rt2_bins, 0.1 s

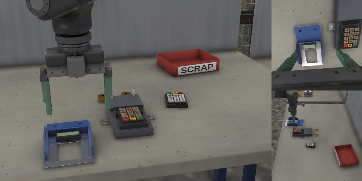R 538 211 81, 0 0 -100, -43 -90 0, 110. Base. Camera -78 519 390, 74 -55 -38, -60 -80 -1

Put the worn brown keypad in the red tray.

0 124 108 128 128 128 128 1 128 128 128
